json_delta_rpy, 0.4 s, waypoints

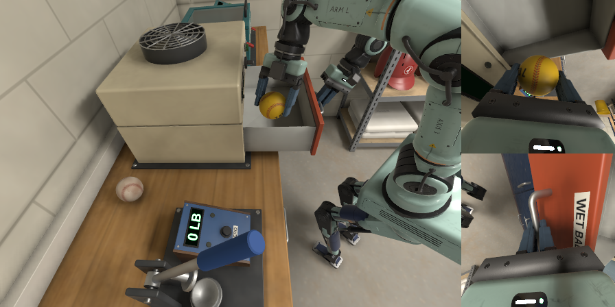R 274 92 79, 27 44 -86, 61 62 51, 12. L 278 330 197, -2 36 -93, -96 -26 -8, 72. Camera -41 713 566, 55 -39 -74, -65 -75 -9

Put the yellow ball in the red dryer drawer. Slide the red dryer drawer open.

{"right": {"position": {"x": -1.8, "y": -2.0, "z": -1.0}, "rotation": {"roll": 0.1, "pitch": 0.7, "yaw": -0.3}, "grip": 0.00}, "left": {"position": {"x": 42.6, "y": -45.4, "z": -76.0}, "rotation": {"roll": -6.4, "pitch": -1.2, "yaw": -0.7}, "grip": 0.66}}
